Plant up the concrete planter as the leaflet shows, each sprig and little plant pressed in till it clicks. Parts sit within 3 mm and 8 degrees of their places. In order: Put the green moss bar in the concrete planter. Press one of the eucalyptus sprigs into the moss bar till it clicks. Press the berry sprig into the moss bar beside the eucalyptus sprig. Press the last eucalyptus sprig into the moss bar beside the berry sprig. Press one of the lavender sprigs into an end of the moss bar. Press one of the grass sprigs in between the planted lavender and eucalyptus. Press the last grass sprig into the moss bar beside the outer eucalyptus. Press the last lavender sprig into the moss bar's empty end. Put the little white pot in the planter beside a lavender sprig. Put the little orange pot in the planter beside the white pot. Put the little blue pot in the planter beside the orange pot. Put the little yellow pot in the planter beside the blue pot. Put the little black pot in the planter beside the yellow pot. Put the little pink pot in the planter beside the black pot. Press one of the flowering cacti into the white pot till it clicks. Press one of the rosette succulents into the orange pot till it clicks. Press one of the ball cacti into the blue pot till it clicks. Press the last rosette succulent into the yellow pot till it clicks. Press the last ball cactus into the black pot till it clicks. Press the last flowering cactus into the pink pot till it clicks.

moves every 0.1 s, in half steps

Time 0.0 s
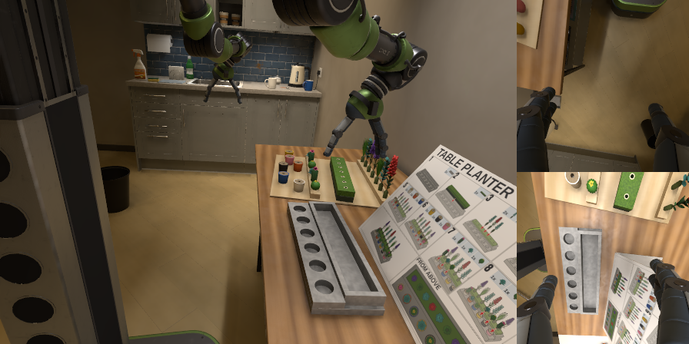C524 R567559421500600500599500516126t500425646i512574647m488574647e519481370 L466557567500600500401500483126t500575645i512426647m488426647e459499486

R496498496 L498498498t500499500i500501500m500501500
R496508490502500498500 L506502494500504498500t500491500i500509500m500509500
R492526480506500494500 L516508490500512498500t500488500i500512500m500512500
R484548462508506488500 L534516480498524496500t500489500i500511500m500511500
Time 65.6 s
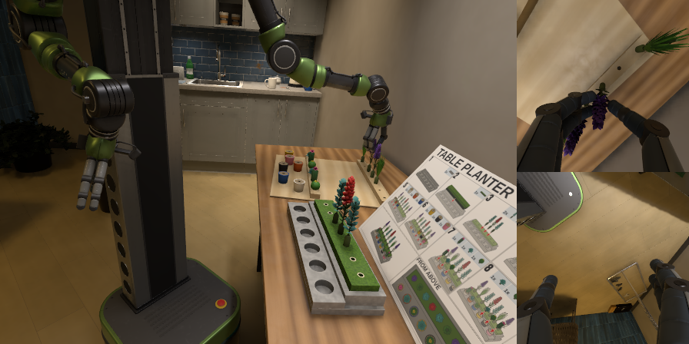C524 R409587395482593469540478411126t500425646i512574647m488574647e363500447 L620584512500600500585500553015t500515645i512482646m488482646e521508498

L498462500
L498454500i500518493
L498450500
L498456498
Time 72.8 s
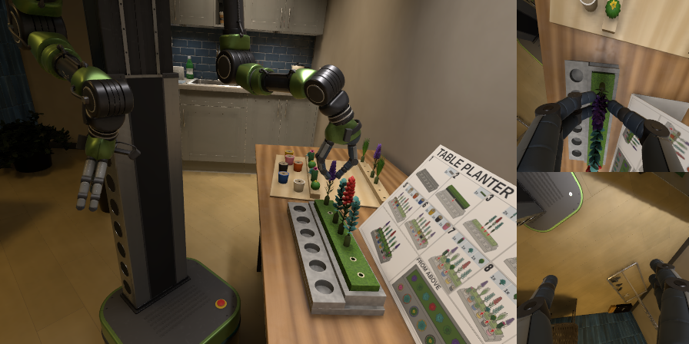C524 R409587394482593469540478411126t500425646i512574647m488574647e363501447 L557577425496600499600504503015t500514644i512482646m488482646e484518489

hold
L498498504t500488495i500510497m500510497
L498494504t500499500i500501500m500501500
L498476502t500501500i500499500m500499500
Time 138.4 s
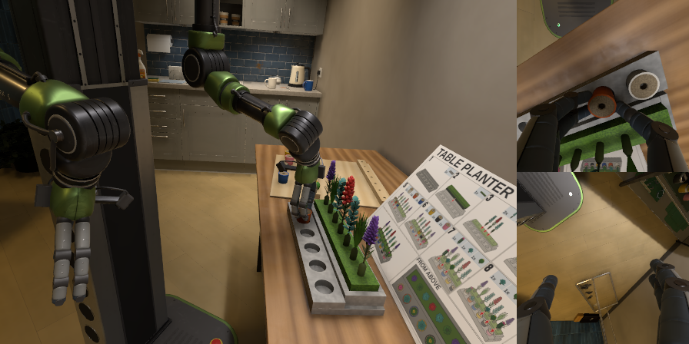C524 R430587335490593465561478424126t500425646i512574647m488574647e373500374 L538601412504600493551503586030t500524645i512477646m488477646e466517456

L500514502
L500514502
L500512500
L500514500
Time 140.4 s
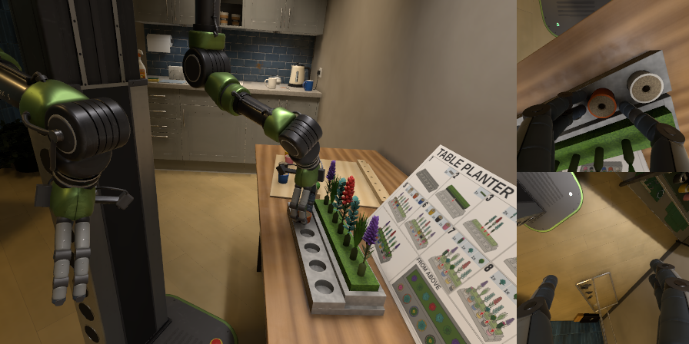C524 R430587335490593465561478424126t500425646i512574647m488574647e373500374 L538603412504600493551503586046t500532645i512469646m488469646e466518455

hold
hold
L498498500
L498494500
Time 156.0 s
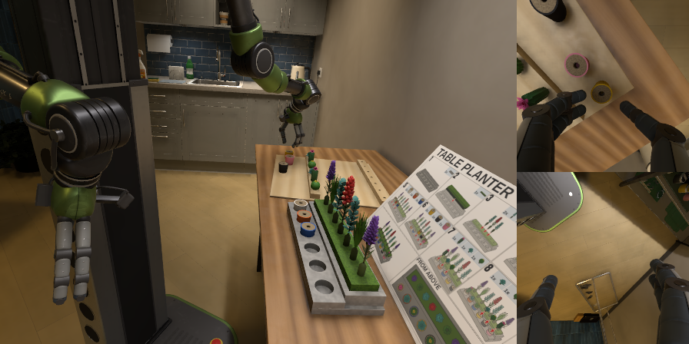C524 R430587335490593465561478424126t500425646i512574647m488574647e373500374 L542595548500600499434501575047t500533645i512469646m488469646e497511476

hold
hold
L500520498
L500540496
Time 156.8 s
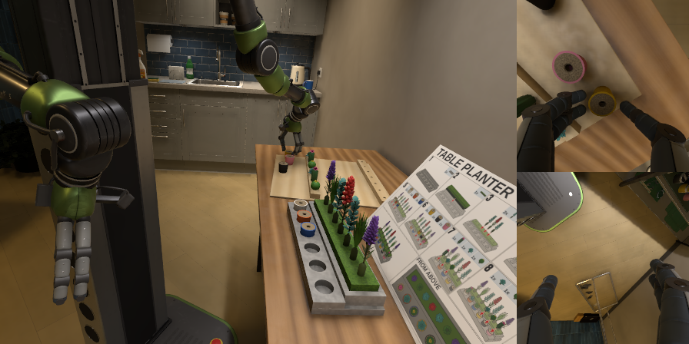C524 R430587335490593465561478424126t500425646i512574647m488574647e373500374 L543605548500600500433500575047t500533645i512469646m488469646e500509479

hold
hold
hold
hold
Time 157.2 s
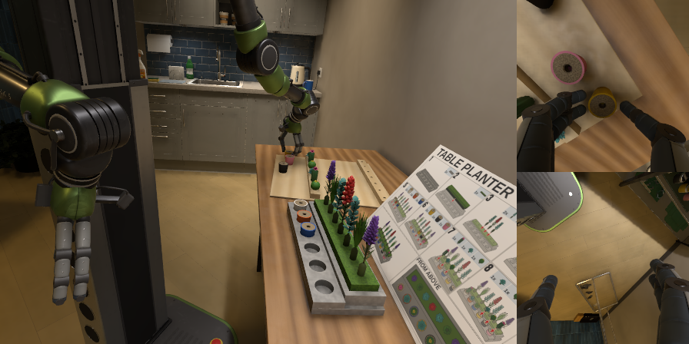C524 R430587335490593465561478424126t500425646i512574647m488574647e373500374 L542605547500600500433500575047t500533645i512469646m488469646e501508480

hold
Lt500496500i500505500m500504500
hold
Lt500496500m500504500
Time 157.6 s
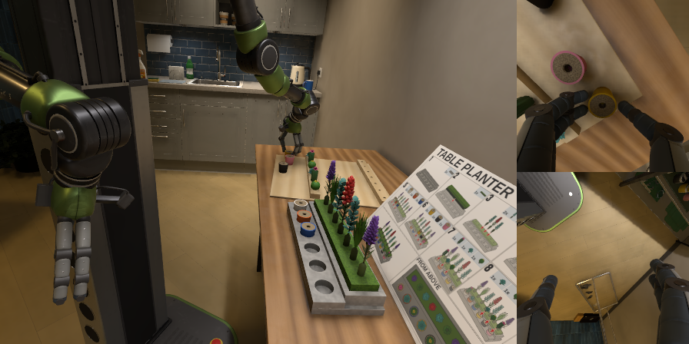C524 R430587335490593465561478424126t500425646i512574647m488574647e373500374 L543605547500600500433500575040t500530645i512472646m488472646e501508480

Lt500496500i500505500m500504500
Lt500496500i500504500m500504500
Lt500496500i500504500m500504500
Lt500496500i500505500m500504500
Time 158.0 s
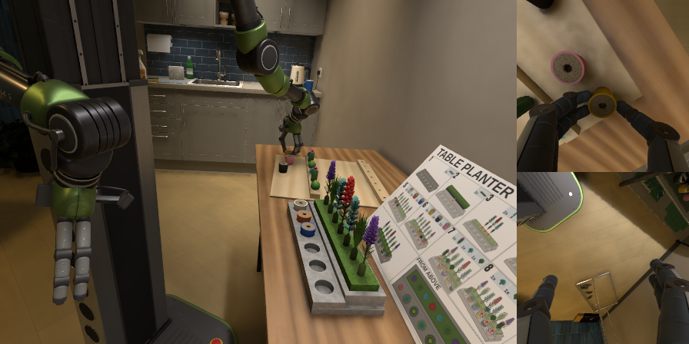C524 R430587335490593465561478424126t500425646i512574647m488574647e373500374 L542605547500600500433500575033t500526645i512476647m488476646e501508480

Lt500501500i500499500m500504500
Lt500499500i500501500m500500501
Lt500494498i500505498m500503499
Lt500487497i500509498m500507498
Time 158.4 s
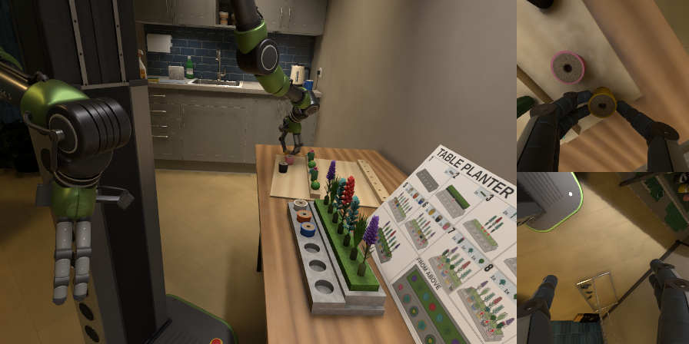C524 R430587335490593465561478424126t500425646i512574647m488574647e373500374 L542605547500600500433500575031t500525645i512476646m488477647e501508480

Lt500489497
L498494498i500509498m500508498
L498482498
L498468498
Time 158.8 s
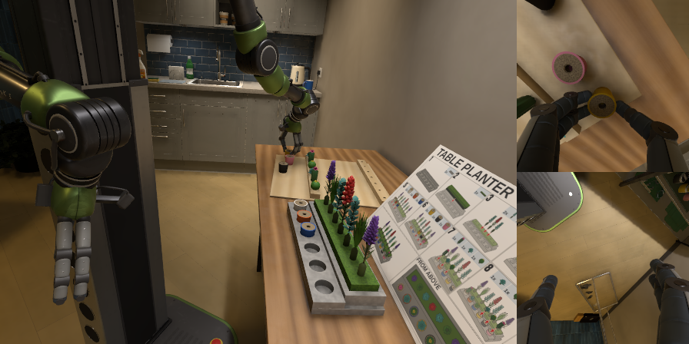C524 R430587335490593465561478424126t500425646i512574647m488574647e373500374 L542604547500600500433500574030t500524645i512477647m488477647e500509479

L500454498
L500456498
L498470498
hold
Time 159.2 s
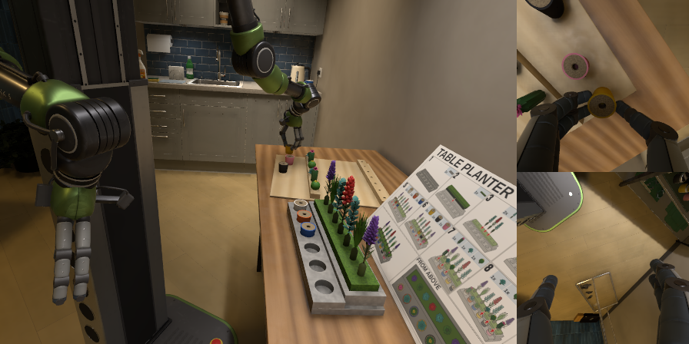C524 R430587335490593465561478424126t500425646i512574647m488574647e373500374 L542598547500600500433500575030t500524645i512477647m488477647e498510477

hold
L500496500
hold
hold
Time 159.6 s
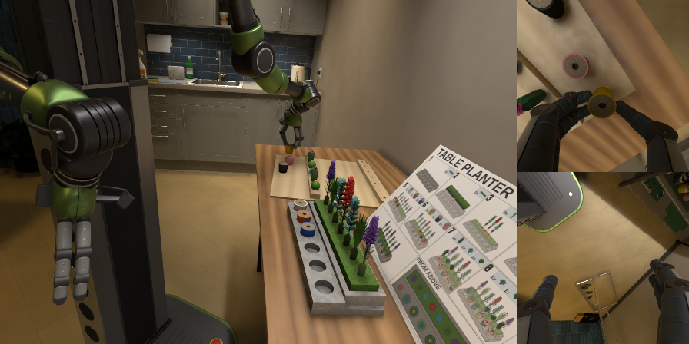C524 R430587335490593465561478424126t500425646i512574647m488574647e373500374 L542598547500600500433500575030t500524645i512477647m488477647e498510476

hold
hold
hold
hold
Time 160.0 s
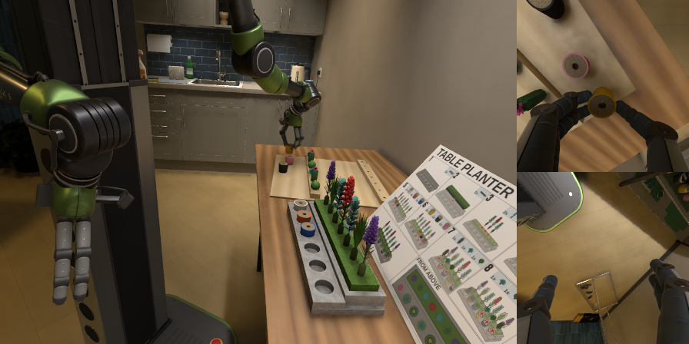C524 R430587335490593465561478424126t500425646i512574647m488574647e373500374 L542597547500600500433500575030t500524645i512477647m488477647e498510477

L498482482
L498468462500502500500
L496456428500506500500
L496452398498508500500
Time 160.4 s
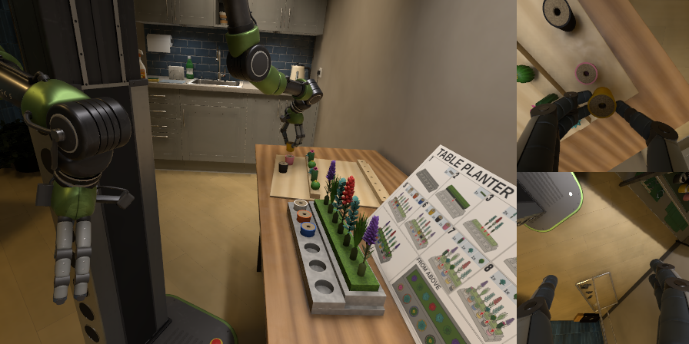C524 R430587335490593465561478424126t500425646i512574647m488574647e373500374 L542593541500600500435500576030t500524645i512477647m488477647e494513472

L494452376498510500500t500490497i500510497m500509497
L493454366498512500500t500489497i500511497m500510497
L493458362498516500500t500487496i500512497m500511497
L495462360498518500500m500511496
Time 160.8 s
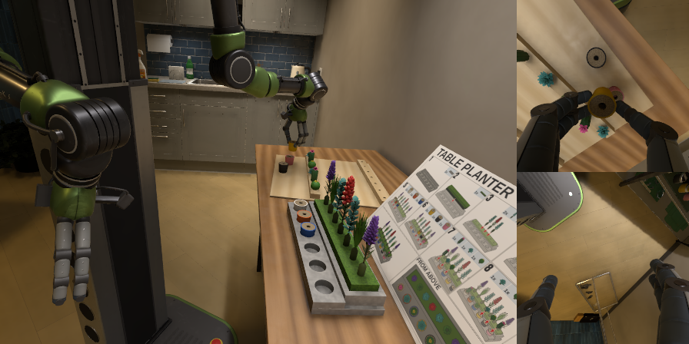C524 R430587335490593465561478424126t500425646i512574647m488574647e373500374 L542585519500600500440500580030t500524645i512477647m488478646e483517458

L493464358498520500500
L493466358498522500500i500512496
L493468358498526500500
L495472358498530500500
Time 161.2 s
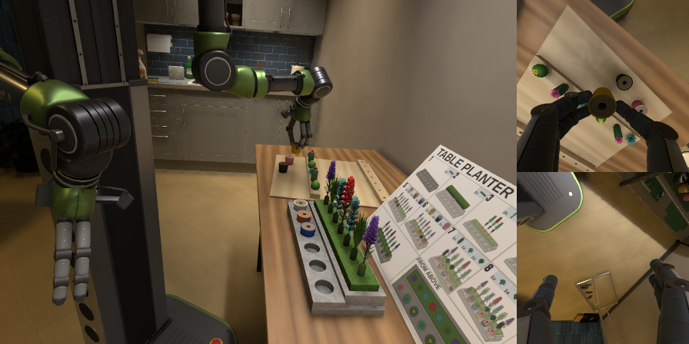C524 R430587335490593465561478424126t500425646i512574647m488574647e373500374 L541581499500600500449500586029t500524645i512477646m488478646e471518450

L495476356498534500500
L495480356496536500500
L493484356496538500500
L493488356496542500500
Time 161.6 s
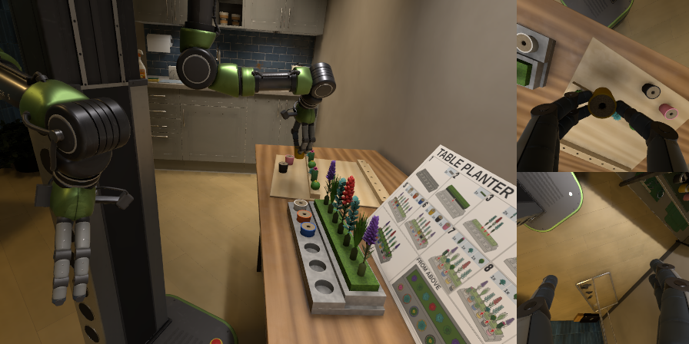C524 R430587335490593465561478424126t500425646i512574647m488574647e373500374 L541577473500600500469500595029t500524645i512477646m488478646e461517449

L495492356498544500500
L495494354498546500500
L495498354498548500500
L495502354498548502500
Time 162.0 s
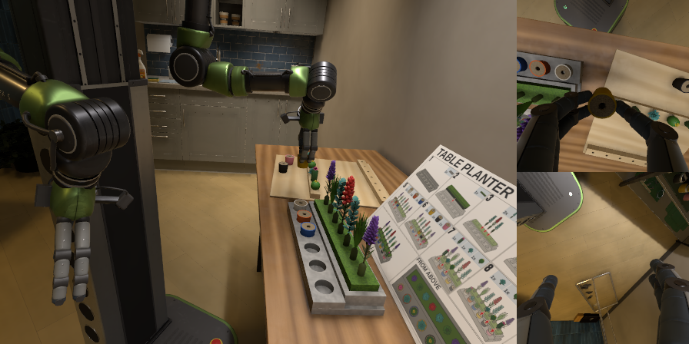C524 R430587335490593465561478424126t500425646i512574647m488574647e373500374 L540576450500600500495500600029t500524645i512477646m488478646e458517453

L495508354498548502500
L495512354496548500500
L495516354496546500500
L495518354496542500500
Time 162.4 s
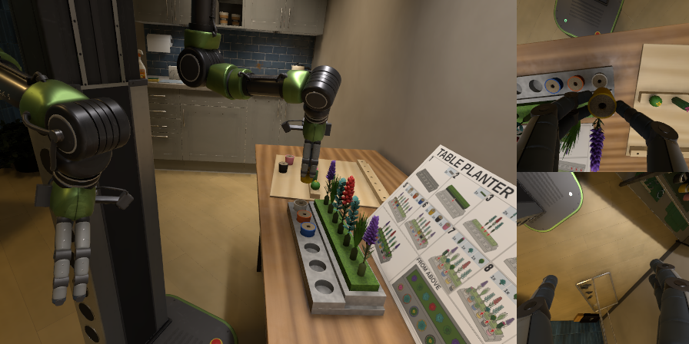C524 R430587335490593465561478424126t500425646i512574647m488574647e373500374 L540577429500600499518501598029t500524645i512477646m488478646e463517456

L495522354498540500500
L495524354498536500500
L495530356498534500500
L495538358498530502500
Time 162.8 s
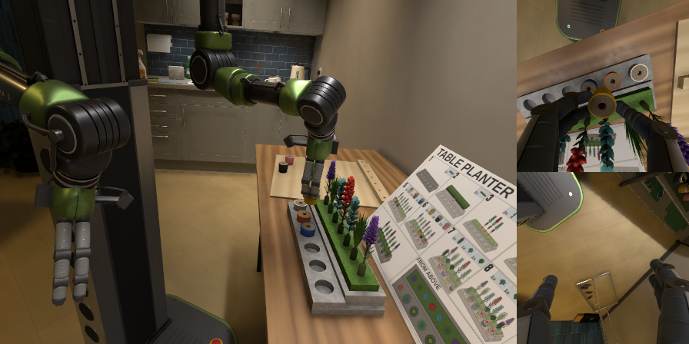C524 R430587335490593465561478424126t500425646i512574647m488574647e373500374 L539582403500600500540501592029t500524645i512477646m488478646e472518450

L495548366498526502500
L498558380498520500500
L498560412498514500500
L498554444
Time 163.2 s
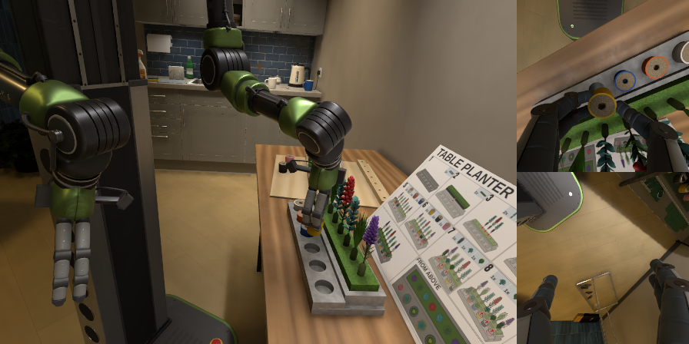C524 R430587335490593465561478424126t500425646i512574647m488574647e373500374 L539591385499600500550501587029t500524645i512477646m488478646e480517439

L498538472498504500500
hold
hold
hold
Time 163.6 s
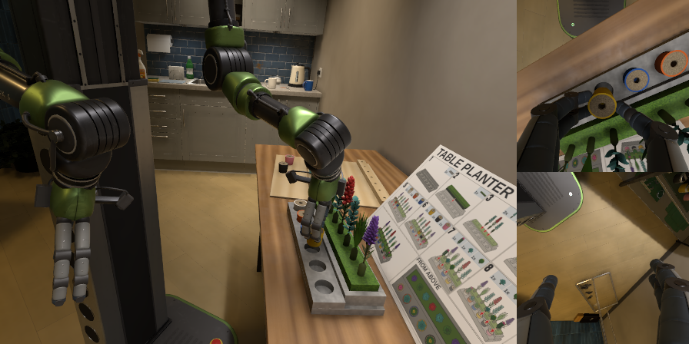C524 R430587335490593465561478424126t500425646i512574647m488574647e373500374 L539595382499600499551501586029t500524645i512477646m488478646e482516436

hold
hold
hold
hold
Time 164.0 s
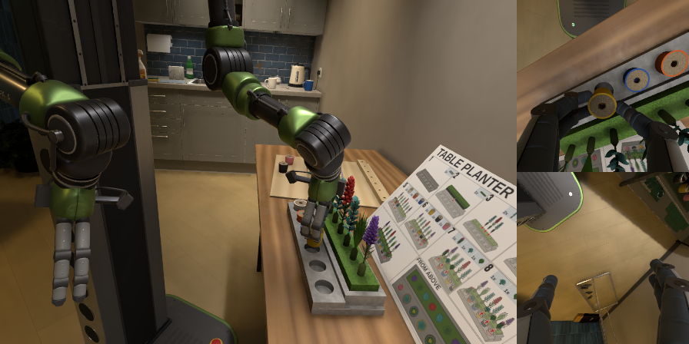C524 R430587335490593465561478424126t500425646i512574647m488574647e373500374 L539595382499600499551502586029t500524645i512477646m488478646e482516436

L500500504
hold
hold
hold
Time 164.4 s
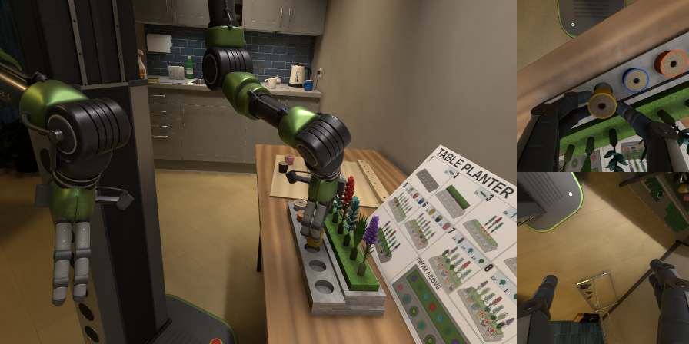C524 R430587335490593465561478424126t500425646i512574647m488574647e373500374 L539595383499600499551502586029t500524645i512477646m488478646e482516436

hold
L498500500
L498504500
L498508502502500502500
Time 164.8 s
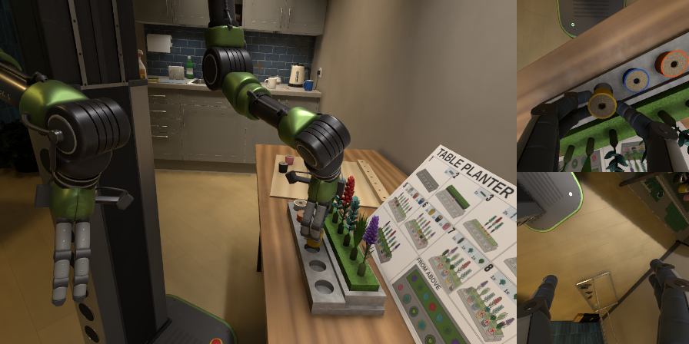C524 R430587335490593465561478424126t500425646i512574647m488574647e373500374 L539595383499600499551501586029t500524645i512477646m488478646e482516436

L498510502
L498510502
L498510502502500502500
L498510502
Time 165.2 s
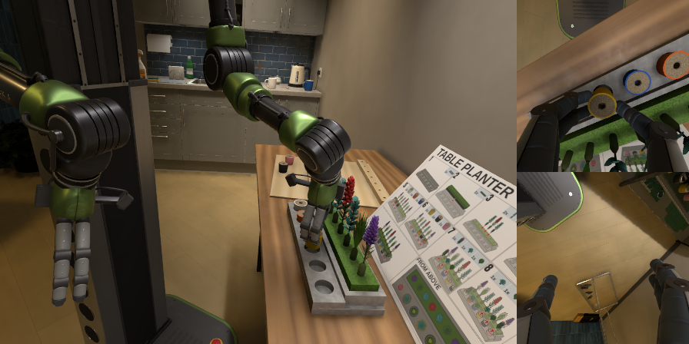C524 R430587335490593465561478424126t500425646i512574647m488574647e373500374 L539597383498600500551501586029t500524645i512477646m488478646e483516435

L500512502
L500514502
L500512500
L500512502
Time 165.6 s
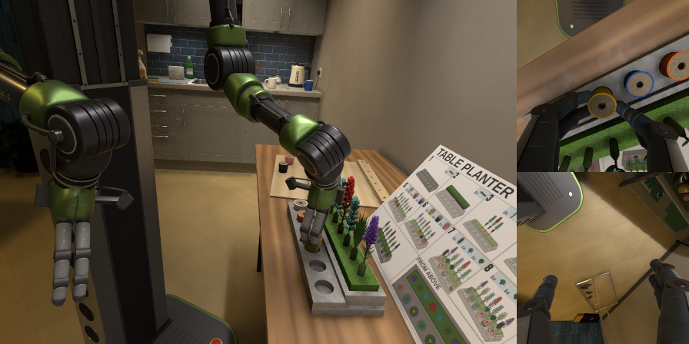C524 R430587335490593465561478424126t500425646i512574647m488574647e373500374 L539599383497600501551501586029t500524645i512477646m488478646e484516434

L498512502
L498514502
L498514500
L500514500
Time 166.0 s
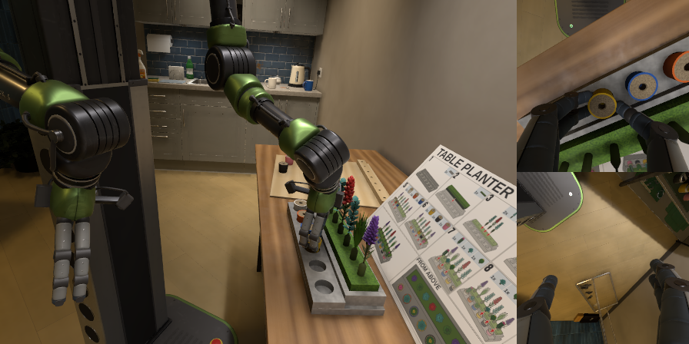C524 R430587335490593465561478424126t500425646i512574647m488574647e373500374 L539602383497600501551501586029t500524645i512477646m488478646e484515433

L500512500
L500514502
L498514502
L500498502
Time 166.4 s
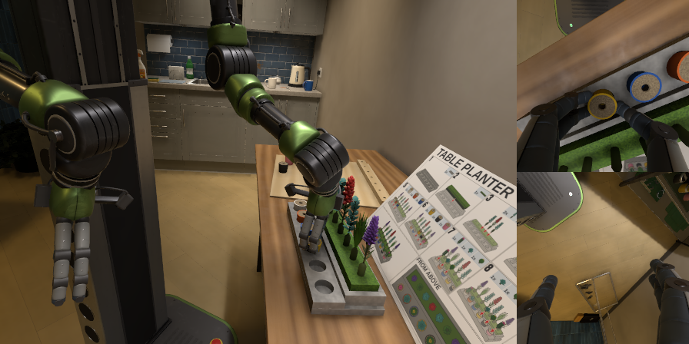C524 R430587335491593465561478424126t500425646i512574647m488574647e373500374 L539603383497600500551501586029t500524645i512477646m488478645e485515432

hold
L500498502
hold
hold
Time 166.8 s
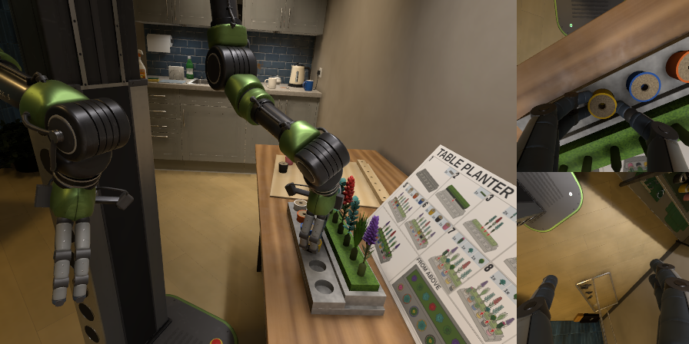C524 R430587335490593466561478424126t500425646i512574647m488574647e373500374 L539603383497600501551501586029t500524645i512477646m488478645e485515433

hold
Lt500489497i500509498m500508498
Lt500496499i500504499m500503499
Lt500501500i500499500m500499500
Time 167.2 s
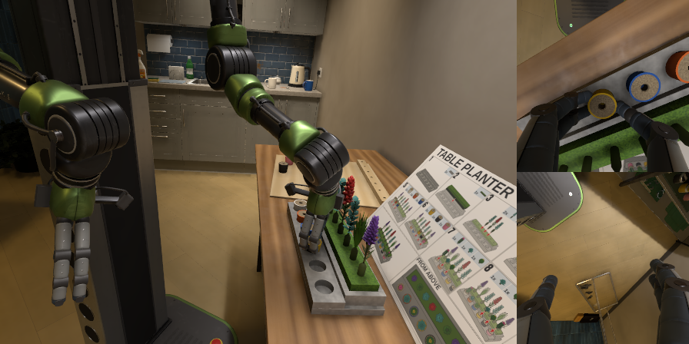C524 R430587335490593465561478424126t500425646i512574647m488574647e373500374 L539603383497600500551501586031t500525645i512477646m488477646e485515433

Lt500502500i500498500m500498500
Lt500503500i500497500m500497500
L498498502t500504500i500496500m500496500
Lt500506500i500494500m500494500
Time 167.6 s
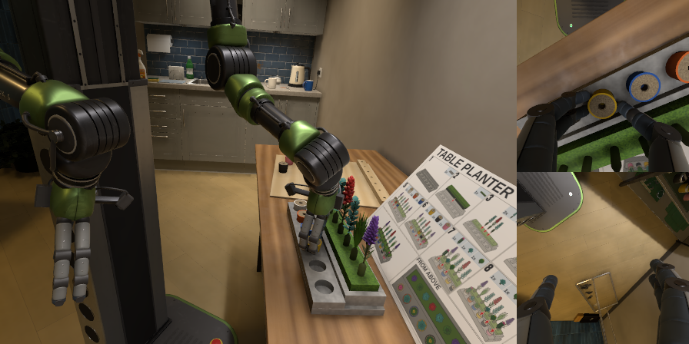C524 R430587335490593465561478424126t500425646i512574647m488574647e373500374 L539603383497600500551501586038t500529645i512473646m488474646e485515433

hold
Lm500496500
hold
hold
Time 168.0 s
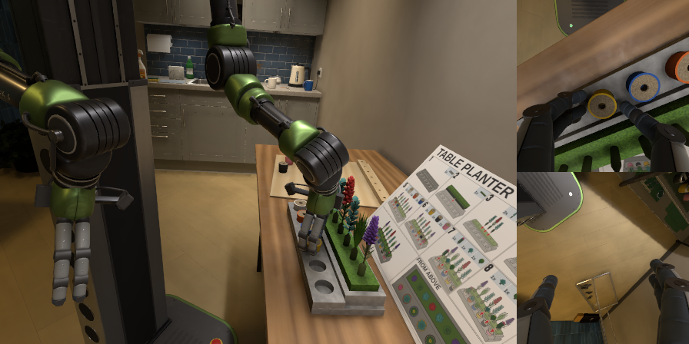C524 R430587335490593465561478424126t500425646i512574647m488574647e373500374 L539603383497600500551501586046t500532645i512469646m488469646e484515433

hold
L500498500
L500488502
L500474502
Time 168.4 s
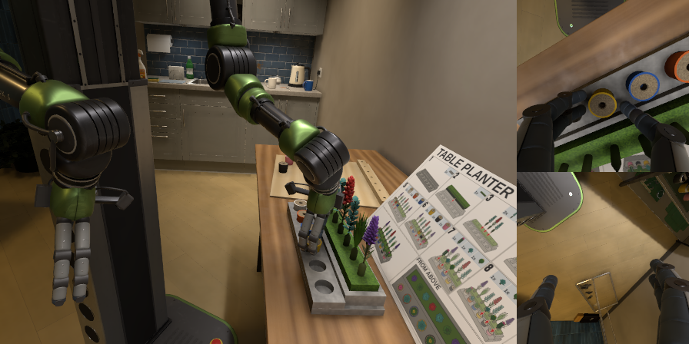C524 R430587335490593465561478424126t500425646i512574647m488574647e373500374 L539602383497600500551501586046t500533645i512469646m488469646e484515433

L498458512500498498500
L498448526500496498500
L496446560500492498500
L494452594500486500500
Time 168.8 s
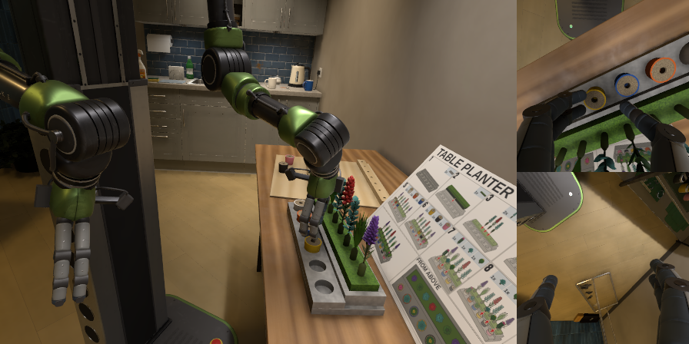C524 R430587335490593466561478424126t500425646i512574647m488574647e373500374 L539594388498600500548500587046t500533645i512469646m488469646e481517438

L492464624500482500500
L493476640500478500500
L493488646502478498500
L493496648502476498500
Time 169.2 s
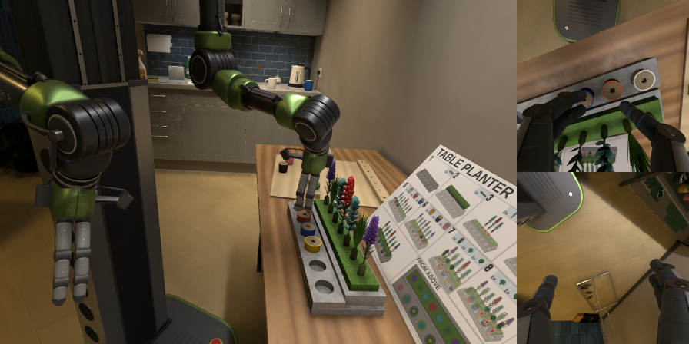C524 R430587335490593465561478424126t500425646i512574647m488574647e373500374 L538590408498600500539501592047t500533645i512469646m488469646e471518451

L491502648502476498500
L491504648502476498500
L491506646502476498500
L493508646502476498500
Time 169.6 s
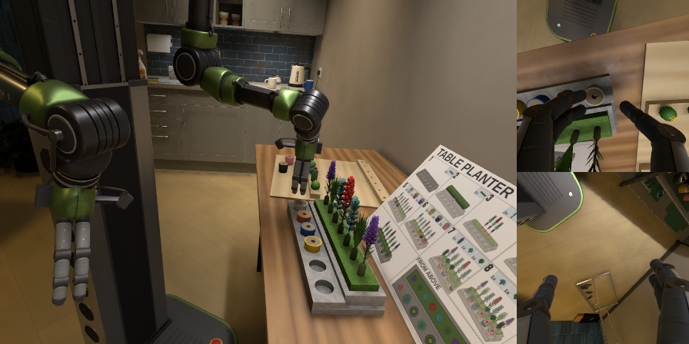C524 R430587335491593465561478424126t500425646i512574647m488574647e373500374 L536591435499600500525501597047t500533645i512469646m488469646e460517457

L493508648502476498500
L493508648502476498500
L493508648502480498500
L493508648502484498500
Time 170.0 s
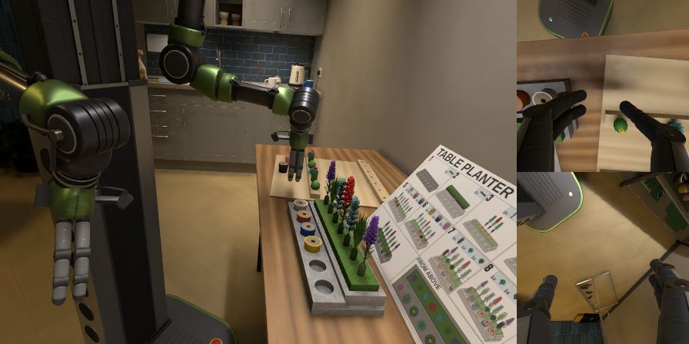C524 R430587335491593465561478424126t500425646i512574647m488574647e373500374 L535592459499600499512501599047t500533645i512469646m488469646e451515454

L495508648502488498500
L495508648
L493508648504500498500
L493508648504506498500
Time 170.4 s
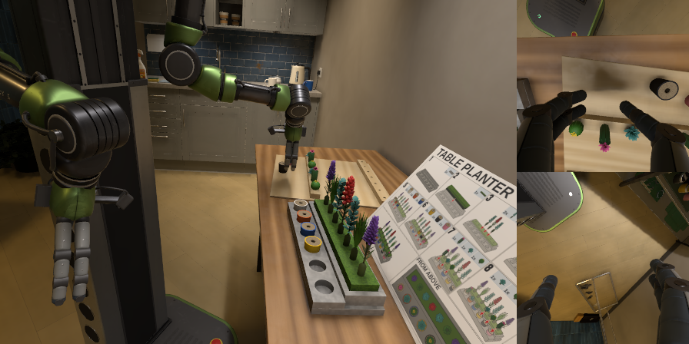C524 R430587335491593465561478424126t500425646i512574647m488574647e373500374 L534593482500600499509501600047t500533645i512469646m488469646e451515446

L495508648504514500500
L495508642504518500500
L496506622504520500500
L496504596504518498500
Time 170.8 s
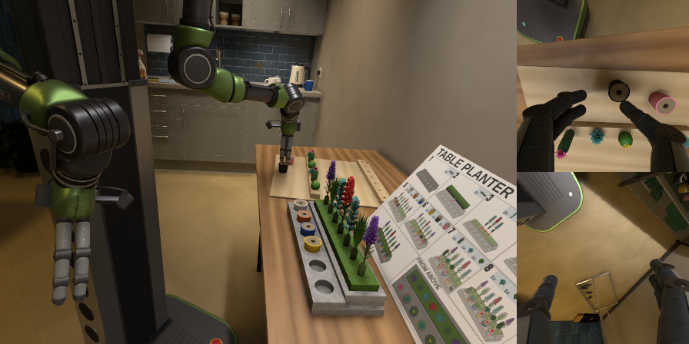C524 R430587335491593465561478424126t500425646i512574647m488574647e373500374 L533594502500600499517501599047t500533645i512469646m488469646e459517442

L498502560502514498500
L498500532502508500500
hold
hold
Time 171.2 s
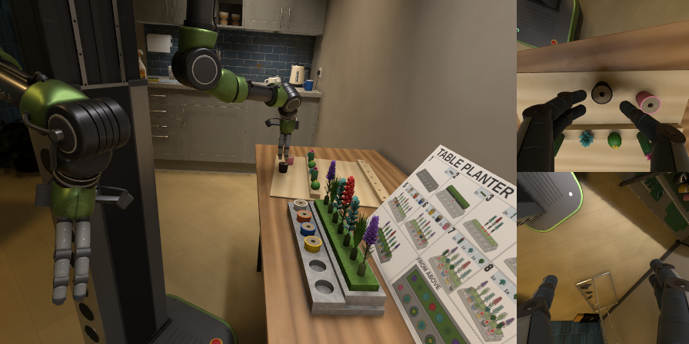C524 R430587335490593465561478424126t500425646i512574647m488574647e373500374 L533595510500600500523500597047t500533645i512469646m488469646e462517443

L500500500
hold
hold
hold
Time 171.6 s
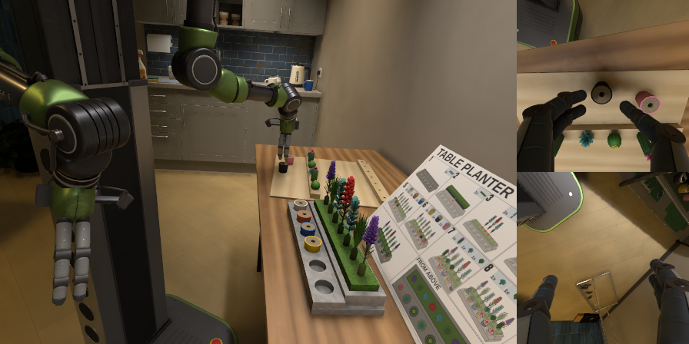C524 R430587335490593465561478424126t500425646i512574647m488574647e373500374 L533595510500600500523500597047t500533645i512469646m488469646e462517443

L500500498
hold
L500500498
L500500498
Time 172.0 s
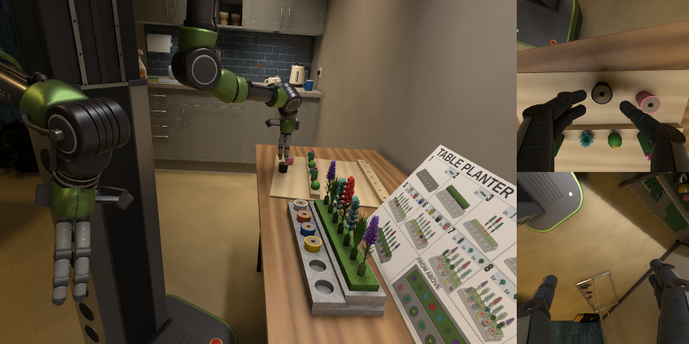C524 R430587335490593465561478424126t500425646i512574647m488574647e373500374 L533595509500600500523500597047t500533645i512469646m488469646e462517443

hold
hold
L500520498
L500542498
